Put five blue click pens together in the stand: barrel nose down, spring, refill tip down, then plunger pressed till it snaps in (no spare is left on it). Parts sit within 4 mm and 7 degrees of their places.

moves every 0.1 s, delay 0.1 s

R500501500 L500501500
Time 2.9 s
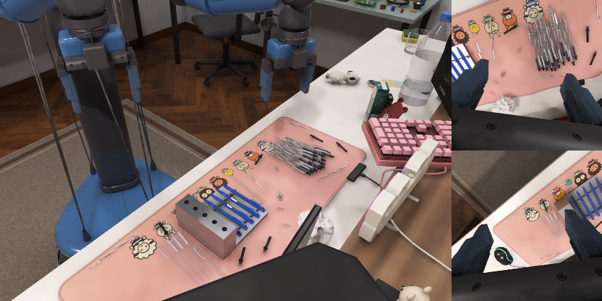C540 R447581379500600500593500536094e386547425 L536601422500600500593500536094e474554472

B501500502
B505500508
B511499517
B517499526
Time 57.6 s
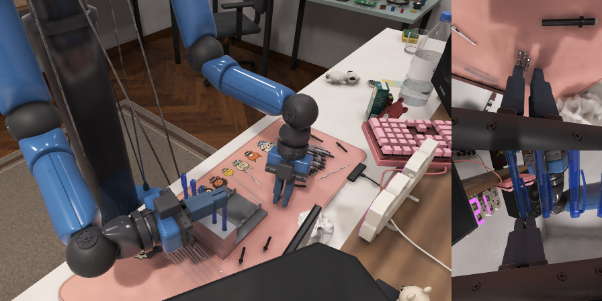C540 R500611350587500550450500587001e405597386 L534653383490597478591500459008e488592456

hold
hold
hold
hold
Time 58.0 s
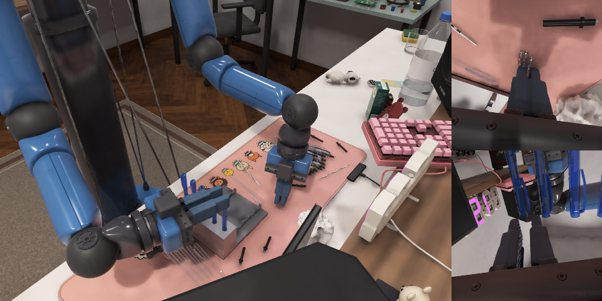C540 R500611350587500550450500587014e405597386 L534653383490597478591500459004e488592456

hold
R496500497500500501500 L501498501499501501500
R491501493499499504500 L500492501497502503500
R491506488495497511500 L495484497491505507500
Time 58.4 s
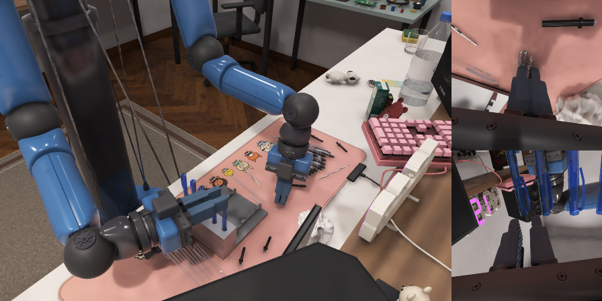C540 R499611349587501550450499587014e405597386 L534652383489597477591501458004e488593456

R493514483490495520500 L487478493485509512500
R496523478487494527500 L479472487480511516500
R500529472484494531500 L474468482476511519500
R502532469483495532500 L472467479473509520500
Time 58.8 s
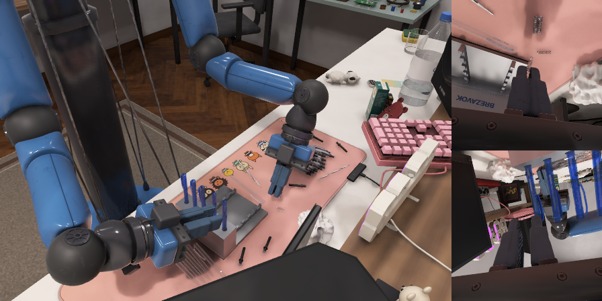C540 R496618341577536553445495583014e408596379 L528641379467584457584506446004e489593458

R503534468482497531500 L471466479472507519500
R503534468480498531500 L470465478472505518500
R504532467479499530500 L469464478471502518500
R504531467478500528500 L469465477471499519500
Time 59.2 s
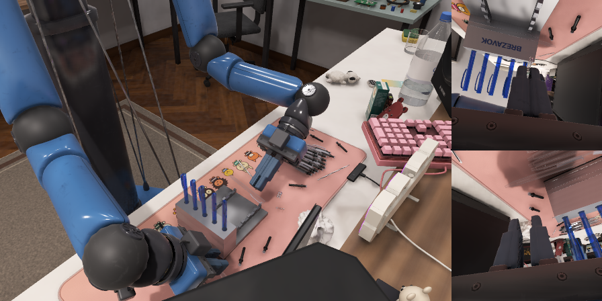C540 R498634325542583537444492583014e423588365 L513623368441542431577503436004e488594461

R503530469478501525500 L470467478471497519500
R503525474481501521500 L472469478473494518500
R502519479484501516500 L474473480476492517500
R501514486489501510500 L479481484480492514500
